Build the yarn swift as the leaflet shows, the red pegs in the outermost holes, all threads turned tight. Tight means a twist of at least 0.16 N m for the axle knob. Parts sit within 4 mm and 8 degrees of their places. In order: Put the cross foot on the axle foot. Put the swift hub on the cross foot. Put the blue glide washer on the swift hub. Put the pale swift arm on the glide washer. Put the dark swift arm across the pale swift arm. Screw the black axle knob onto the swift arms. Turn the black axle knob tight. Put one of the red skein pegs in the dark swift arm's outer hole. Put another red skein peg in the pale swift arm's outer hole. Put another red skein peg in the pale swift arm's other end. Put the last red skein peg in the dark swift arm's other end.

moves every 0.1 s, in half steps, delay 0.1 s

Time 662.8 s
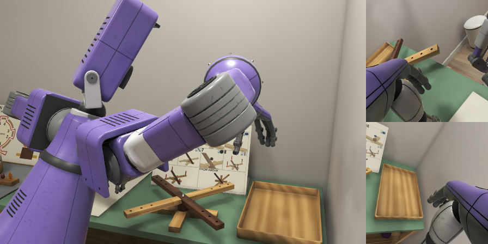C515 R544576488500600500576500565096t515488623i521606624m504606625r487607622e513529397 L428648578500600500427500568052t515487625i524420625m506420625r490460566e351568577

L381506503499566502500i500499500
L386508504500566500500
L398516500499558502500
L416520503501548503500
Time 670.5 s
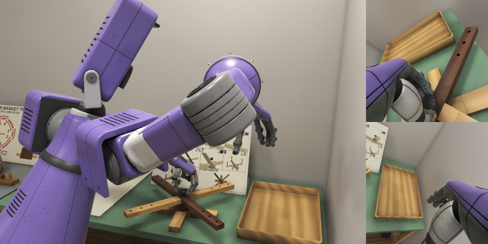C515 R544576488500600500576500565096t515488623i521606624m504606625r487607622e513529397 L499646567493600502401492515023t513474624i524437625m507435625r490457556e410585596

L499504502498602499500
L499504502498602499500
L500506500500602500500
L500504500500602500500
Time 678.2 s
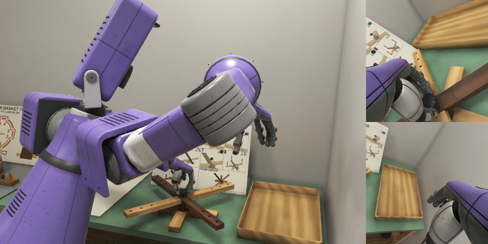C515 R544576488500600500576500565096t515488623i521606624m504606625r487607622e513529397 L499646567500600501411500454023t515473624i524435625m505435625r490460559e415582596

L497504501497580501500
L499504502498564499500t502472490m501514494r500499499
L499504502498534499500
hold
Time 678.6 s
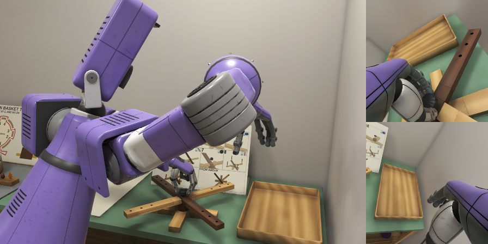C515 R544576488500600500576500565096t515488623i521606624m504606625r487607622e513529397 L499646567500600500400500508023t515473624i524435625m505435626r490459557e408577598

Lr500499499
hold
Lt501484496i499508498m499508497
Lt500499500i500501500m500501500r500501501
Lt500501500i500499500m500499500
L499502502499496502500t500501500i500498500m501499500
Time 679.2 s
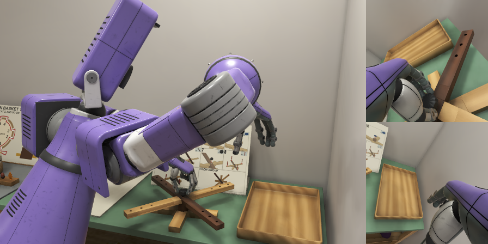C515 R544576488500600500576500565096t515488623i521606624m504606625r487607622e513529397 L499646567500600500401500512025t515474624i524434625m506433626r490458556e408576598

L499500502499488502500t500501500i500498500m500498500
L500500500502472501500t500502500i500498500m500498500
L500500500502454501500t500507500i499493500m500493500r500501503e508514498
L501500498500432500500t500506500m500494499r500501505
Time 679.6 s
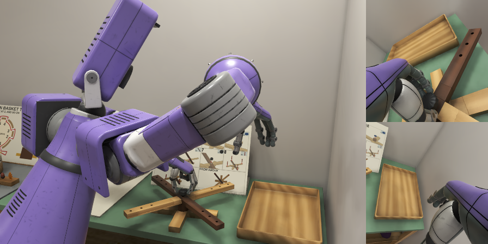C515 R544576488500600500576500565096t515488623i521606624m504606625r487607622e513529397 L498646567499600500400499498030t515476624i524431625m506431626r490458557e408577598

L501500498500418500500i499496500r500501506
L501500498502404501500t500501500i500499500r500501506e560534487
L501500498502406501500
L501500498503412499500
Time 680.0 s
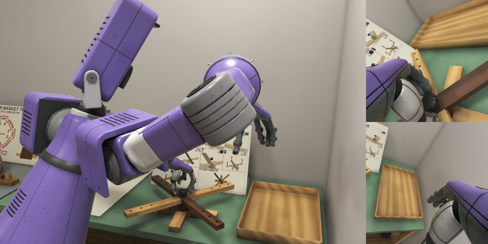C515 R544575488500600500576500565096t515488623i521606624m504606625r487607622e513529397 L498646567499600499418499442040t515481624i524426625m507425625r490460564e415583596

L501500498502424501500e567524476
L501500498502442501500r500500501
L500500500502464501500m500501500
L500502500502484501500
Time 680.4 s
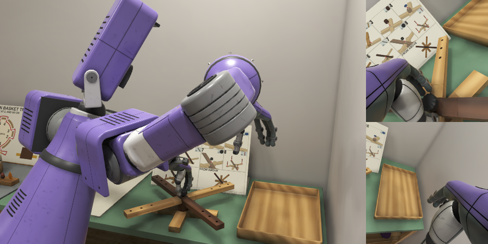C515 R544575488500600500576500565096t515488623i521606624m504606625r487607622e513529397 L499646567500600500455500411040t515481624i524426625m507425625r490460566e428588592

hold
hold
L499500497499500502500t500498500i500502500m500502500
Lt500495500i500505500m500505500
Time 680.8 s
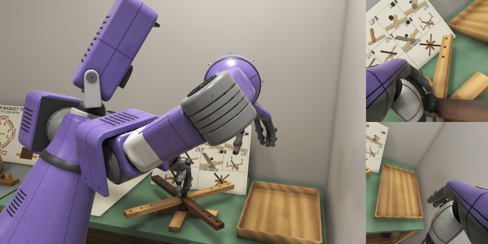C515 R544576488500600500576500565096t515488623i521606624m504606625r487607622e513529397 L499646567500600500459500409040t515481624i524426625m506426625r490460566e430589591

L500498500500502500500i500505500
L500500500500504500500t500496500i500505500m500505500
L500500500500506500500t500496500i500505500m500505500
L500500500500508500500t500496500i500505500m500505500
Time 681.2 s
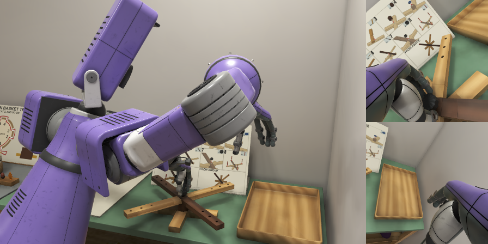C515 R544576488500600500576500565096t515488623i521606624m504606625r487607622e513529397 L499646567499600500458500409029t515476624i524431626m506431625r490460566e430589591

L500500500500510500500t500496500i500501500m500499500
L498502499500520500500t500496499i500503499m500502499
L498504499498534499500t501485496i499508498m499508497r500499498
L500504500498552499500t502475492i498514496m499514495r500500497
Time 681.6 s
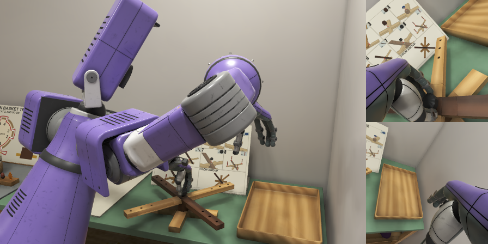C515 R544576488500600500576500565096t515488623i521606624m504606625r487607622e513529397 L499646567499600500447500415025t515473624i524433626m506432625r490460566e428588592

L500504500500568500500t502473490i498516495m499515494r500500497
L500504500500584500500t502472490m500515494r500500497
L497504501498594499500r500500497
L497504501497600501500r500500497
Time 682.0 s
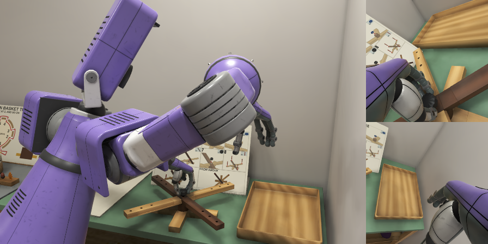C515 R544576488500600500576500565096t515488623i521606624m504606625r487607622e513529397 L499646567499600500412499453022t515472624i524435625m506434625r490460562e417585595

L497504501497600501500r500500497
L497506501497600501500
L498504499493594500500r500499497
L500504500494592501500
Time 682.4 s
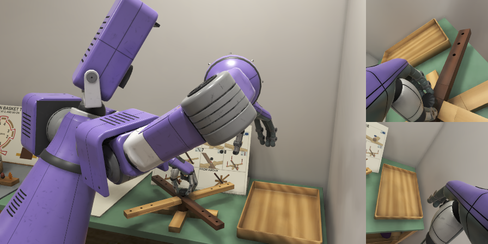C515 R544576488500600500576500565096t515488623i521606624m504606625r487607622e513529397 L498647567498600500403498523022t515472624i525435625m506434625r490460559e408578597

L501506503498600499500
L501506503499606497500r500499499
L500506500499606497500
L500506500498604499500
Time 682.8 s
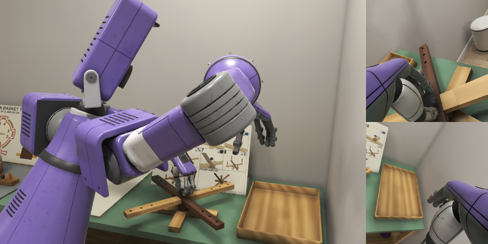C515 R544575488500600500576500565096t515488623i521606624m504606625r487607622e513529397 L499647567500600500441500581022t516472624i525435625m506434625r490458556e415579597

L502504501499604502500i497515495r499499499
L502506501499602502500
L501506498501604503500
L501506498501602503500
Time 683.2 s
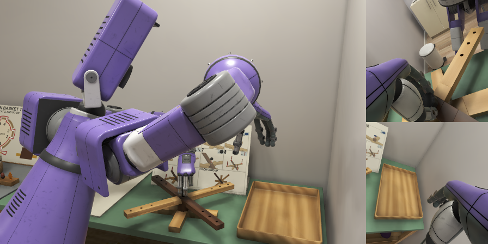C515 R544575488500600500576500565096t515488623i521606624m504606625r487607622e513529397 L499647567501600499510500599022t516472624i524435625m506434625r489457556e432584592

L503504499501602503500
L501504498502602501500t500472489m500514495
L501504498502602501500
L501504498502600501500
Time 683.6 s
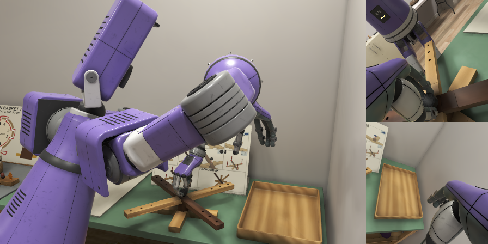C515 R544576488500600500576500565096t515488623i521606624m504606625r487607622e513529397 L499647567501600500574500567022t516472624i524435625m506434625r489457555e448584583

L501502498502600501500
L501502498502594501500
L501504498501580503500
L501504498502550501500
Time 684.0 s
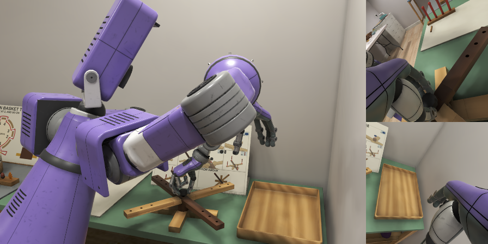C515 R544576488500600500576500565096t515488623i521606624m504606625r487607622e513529397 L499647567500600499600500505022t515472624i524435625m507434625r489457555e455583578

L501504498502522501500
hold
hold
L500500500500500500500
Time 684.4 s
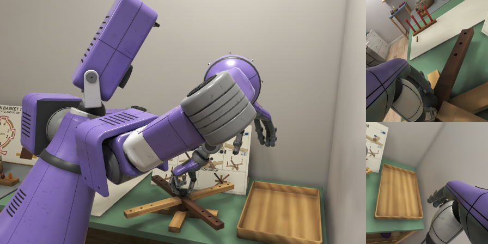C515 R544576488500600500576500565096t515488623i521606624m504606625r487607622e513529397 L499647567500600499599500489022t515472624i524435625m507434625r489457555e456582577

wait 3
Lt502475491i497513496m499513495
L501502498502498501500t501488497i499506498m500506498e504492498
L501500498502496501500t500501500i501500500m501500500e504486498
L501498498501492498500i500499500m500499500e503484499
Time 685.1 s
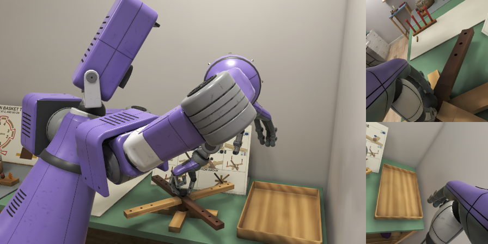C515 R544576488500600500576500565096t515488623i521606624m504606625r487607622e513529397 L499647567499600500599501489023t515472624i524435625m506434625r489457555e457581577

L501498498501480498500t500501500i500499500m500499500e503480499
L502498501500464500500t500502500i499498500m500498500
L500498500500442500500t500504500i500497500m500497500e493502507
L500498500500422500500t500507500i499493500m500493500r500502505
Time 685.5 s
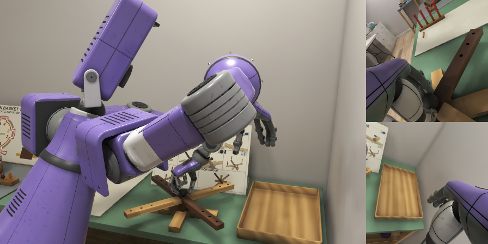C515 R544576488500600500576500565096t515488623i521606624m504606625r487607622e513529397 L499646567500600501600500504028t515474624i525432626m507430626r489457555e457578577

L500500500500406500500i499493499r501501505
L499502502498396499500i499496500m499498500r500500506e459512532
L499500502498394499500r500501506
L499500502500392500500i500501500r500501505
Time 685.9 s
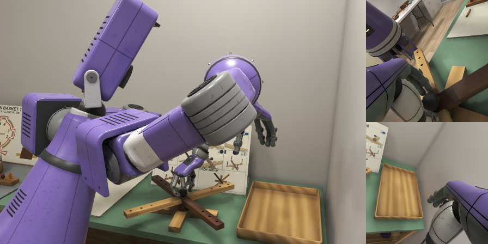C515 R544575488500600500576500565096t515488623i521606624m504606625r487607622e513529397 L499646567500600501578500562041t515480624i524425625m507424626r490458561e452581581

L497500501500392500500i500501500
L499500502498394499500
L499498502499394497500e400502543
L497500501499392497500
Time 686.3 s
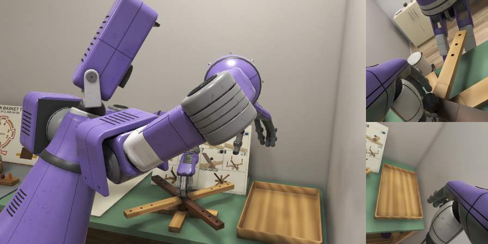C515 R544576488500600500576500565096t515488623i521606624m504606625r487607622e513529397 L499646567499600501512499599040t515481624i524426625m506426625r490459565e436583590

L496500499498392499500e402486530
L498500499498396499500
L498498499501404498500
L498500499501420498500
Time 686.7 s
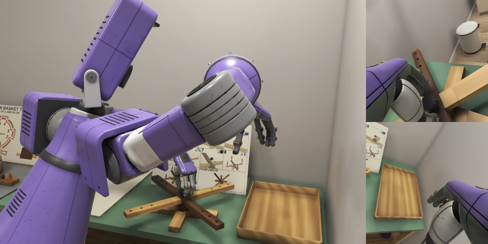C515 R544575488500600500576500565096t515488623i521606624m504606625r487607622e513529397 L499646567499600501447499585040t515481624i524426625m506426625r490459565e417581596

L499500497499426497500e468470507
L499500497499428497500
L498498496498432499500
L499500497500428500500
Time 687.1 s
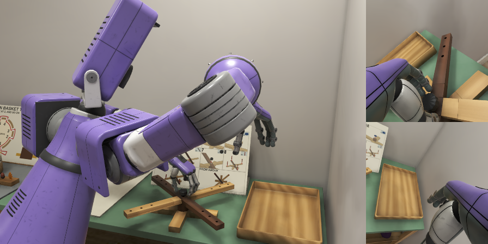C515 R544576488500600500576500565096t515488623i521606624m504606625r487607622e513529397 L499646567499600501407499536040t515481624i524426625m506426625r490459565e409576598

L501502498500418500500
L501500498500408500500e522534493
L502498501501400498500
L503498499501396498500e566536485
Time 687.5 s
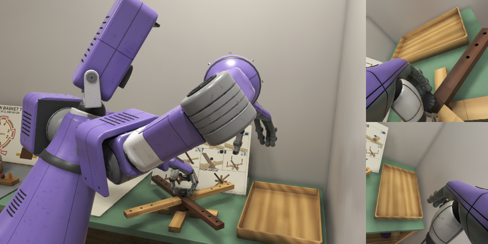C515 R544575488500600500576500565096t515488623i521606624m504606625r487607622e513529397 L499646567499600500401499487040t515481624i524426625m506426625r490459565e410581597

L501502498501400498500
L503500499502412501500
L500500500501432503500
L498502499501450503500e548514480
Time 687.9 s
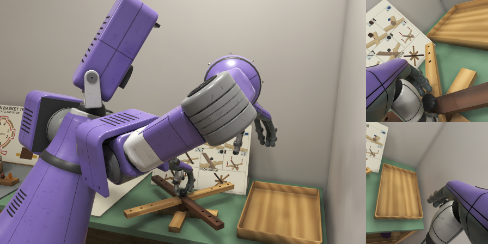C515 R544576488500600500576500565096t515488623i521606624m504606625r487607622e513529397 L499646566501600500432500426040t515481624i524426625m506426625r490459565e423588593

L498502499502472501500
L500500500
hold
hold
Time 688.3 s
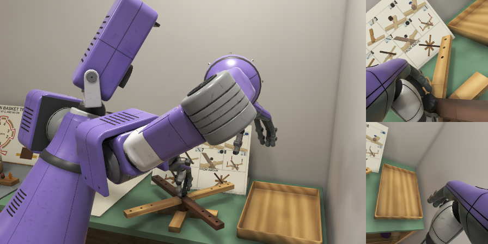C515 R544575488500600500576500565096t515488623i521606624m504606625r487607622e513529397 L499646566501600500458500409040t515481624i524426625m506426625r490459565e429590591

L500500500501500503500t500496500i500504500m500505500
L499500502501502503500i500505500
Lt500496500i500505500m500505500
L499500502500504500500t500496500i500505500m500505500
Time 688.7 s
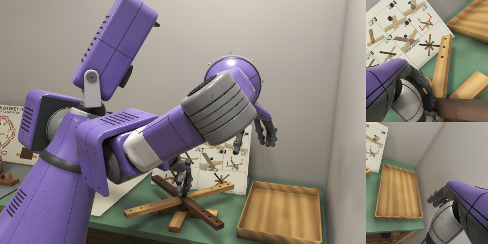C515 R544576488500600500576500565096t515488623i521606624m504606625r487607622e513529397 L499646567499600501458500409033t515478624i524430625m506430626r490459565e430590591

L500500500500506500500i500505500m500505500
L500500500500508500500t500496500i500505500m500505500
L500500500499514502500t500496500i500501500m500501500
L500502500499526502500i499503499m500503498
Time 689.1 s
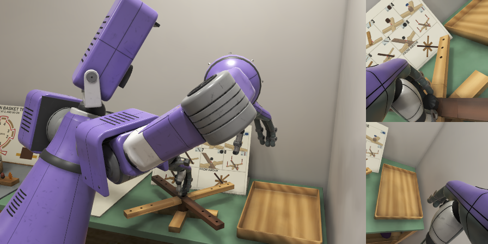C515 R544576488500600500576500565096t515488623i521606624m504606625r487607622e513529397 L499646567499600501454500411026t515475624i524434626m506434626r490459565e429590591

L500504500500540500500t501486496i499508497m500508496r500500498
L500504500498558499500t502476492i498514496m500513495r500500497
L498504499498576499500t503471489i498515495m500514494
L498504499498590499500r500500497
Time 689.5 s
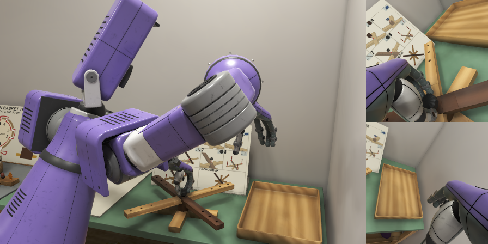C515 R544576488500600500576500565096t515488623i521606624m504606625r487607622e513529397 L499646567499600500426499432023t515473624i524435625m506436625r490459563e422588594

L498504499499596502500m499514495r500500497
L497504501499598502500i498515495
L497504501497600501500t502473490r500499497
L497506501496598499500
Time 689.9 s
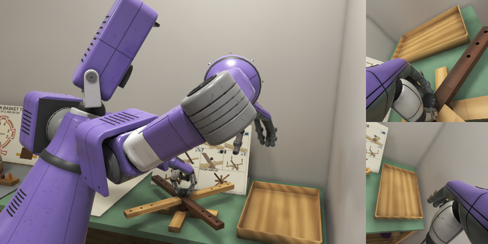C515 R544576488500600500576500565096t515488623i521606624m504606625r487607622e513529397 L499647567498600501400498495022t515472624i524434625m505435625r490459560e409582597

L499504502494594501500
L501504503496598502500i498516495r500499498
L501506503500602500500
L499506502498608499500
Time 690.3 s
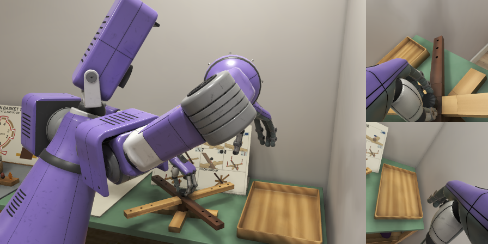C515 R544576488500600500576500565096t515488623i521606624m504606625r487607622e513529397 L499647567498600500420498560022t515472624i524434625m505436625r490458557e411577597

L499506502498606499500
L501506503499604502500
L502506501501604503500
L500504500501602503500
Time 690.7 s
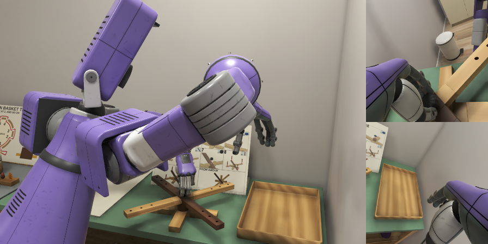C515 R544575488500600500576500565096t515488623i521606624m504606625r487607622e513529397 L499647567500600500482500598022t516472624i524434625m505436625r490457557e425583594

L500504500501602503500
L501506503501602503500
L502504501501602503500
L502504501501602503500
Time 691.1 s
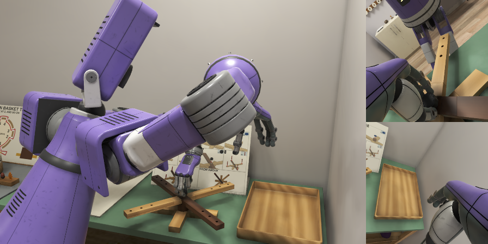C515 R544575488500600500576500565096t515488623i521606624m504606625r487607622e513529397 L499647567501600500552500585022t516472624i524434625m505436625r490457557e443585586

L502504501502604501500
L500504500502602501500t501474491r500499499
L500504500503596502500
L502502501503590502500
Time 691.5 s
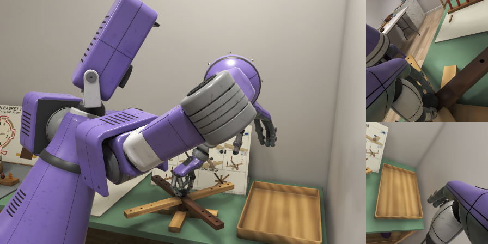C515 R544575488500600500576500565096t515488623i521606624m504606625r487607622e513529397 L499647567500600499596500529022t515472624i524434625m505435625r490457556e454584579

L502502501502570501500
L502504501502538501500
hold
L502502501502502501500
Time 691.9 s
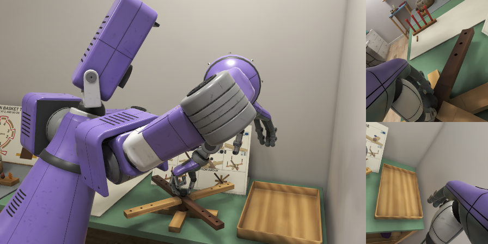C515 R544575488500600500576500565096t515488623i521606624m504606625r487607622e513529397 L499647567500600500599500489022t514472624i524435625m505435625r490456556e456582577

hold
L502502501500500500500
hold
hold
hold
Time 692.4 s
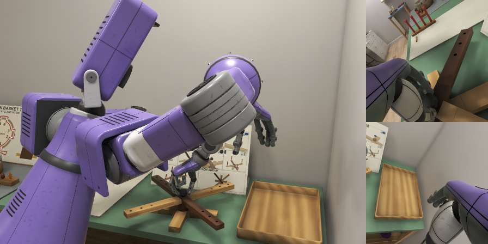C515 R544575488500600500576500565096t515488623i521606624m504606625r487607622e513529397 L499647567500600499599500488022t514472624i524435625m505435626r490456556e456582577

Lt502481495i498512497m501511496
L502502501502498501500t501494499i499503499m500503499e505492496
L503500499502496501500t500501500i500499500m500499500e507486497
L503498499502492501500t500501500i500498500m499499500e507486497
L501498498502480501500t500502500i500499500m500499500e507484497
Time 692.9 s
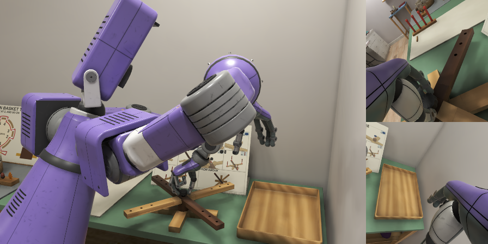C515 R544576488500600500576500565096t515488623i521606624m504606625r487607622e513529397 L499647567500600500599500490025t514473624i524433626m505433626r490456556e457580577

L502496501502464501500t500502500i500498500m500499500
L500498500500440500500t501506500i500494500m500494499r500501502e495500504
L500500500500422500500t501506500i499492499m501493498r500502506
L499500502500408500500i499495500m501494499r500503506
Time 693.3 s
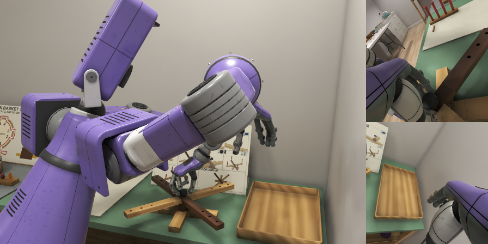C515 R544575488500600500576500565096t515488623i521606624m504606625r487607622e513529397 L499646567500600500598500522034t514477624i525428626m505429626r490457557e457579577

L499502502500398500500i499499500m501498500r500502507e460512533
L499500502500396500500
L499498502500394500500i500501500r500500503
L497498501500396500500m500501500r500500502
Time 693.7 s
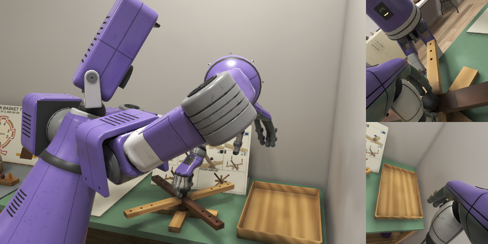C515 R544576488500600500576500565096t515488623i521606624m504606625r487607622e513529397 L499646567499600501558500581040t514480624i523425625m506425625r490460565e449581583

L497500501500394500500
L498500499498392499500
L498498499499394497500e400494536
L497500501501394498500
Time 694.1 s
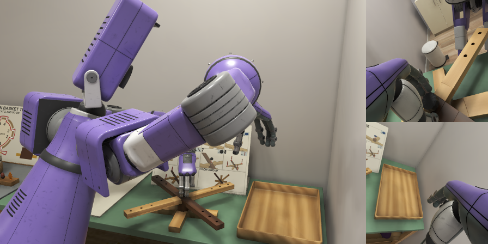C515 R544576488500600500576500565096t515488623i521606624m504606625r487607622e513529397 L499646567499600500485499599040t514481624i524426625m506426625r490460566e432584592

L497498501501396498500
L497502498499406497500e433476517
L499500497499416497500
L499500497501424498500
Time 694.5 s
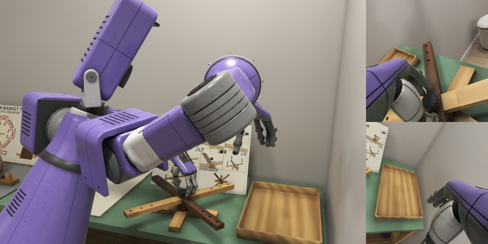C515 R544576488500600500576500565096t515488623i521606624m504606625r487607622e513529397 L499647567499600501424499565040t514481624i524426625m506426625r490460566e414580597

L499498497500426500500
L498498496498430499500e484492501
L498500496498430499500
L501500498500422500500
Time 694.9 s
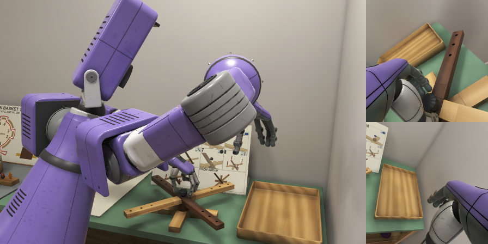C515 R544575488500600500576500565096t515488623i521606624m504606625r487607622e513529397 L499646567499600500402499518040t514481624i524426625m506426625r490460566e409576598

L502500501503412499500
L503500499503402499500e540538491
L503500499501398498500
L503500499501404498500
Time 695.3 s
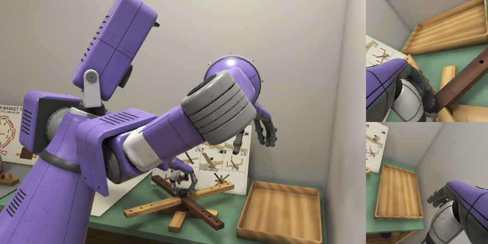C515 R544576488500600500576500565096t515488623i521606624m504606625r487607622e513529397 L499646567499600500411499455040t514481624i524426625m506426625r490460566e412582596

L500500500502416501500e571528478
L500500500503434502500
L500500500503454502500
L498502499501474503500
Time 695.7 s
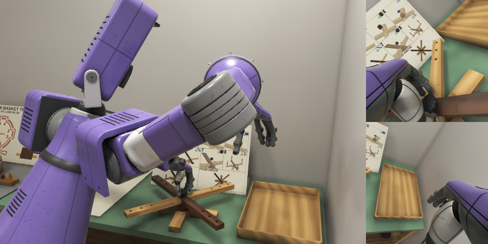C515 R544576488500600500576500565096t515488623i521606624m504606625r487607622e513529397 L499646567500600500447500415040t514481624i524426625m506426625r490460566e425589593

hold
L500500500
hold
L500500500500500500500t501499500i500502500m500502500
Lt501496500i500505500m500505500
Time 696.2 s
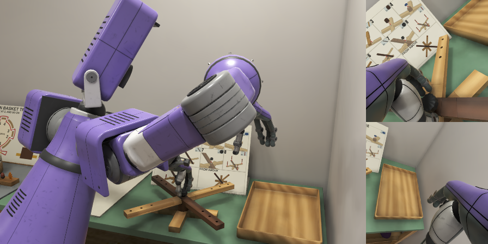C515 R544576488500600500576500565096t515488623i521606624m504606625r487607622e513529397 L499646567499600500454500411040t514481624i524426625m506426625r490460566e429590591

L500500500501502498500i500505500
L500500500501504498500t500496500i500505500m500505500
L499500502500504500500t500497500i500505500m500505500
L499500502500508500500t500497500i500505500m500505500
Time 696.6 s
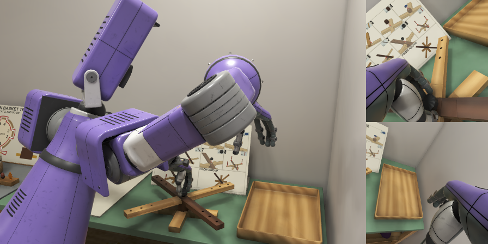C515 R544576488500600500576500565096t515488623i521606624m504606625r487607622e513529397 L499646567500600501453501412030t515476624i524432625m506432625r490460566e428590591

L500500500500512500500t500497500i500505500m500505500
L498502499500522500500i500502499m500502499
L498504499500532500500t501485496i499507497m500506497r500500498
L498506499499552502500t502475492i498512496m500511495r500500497
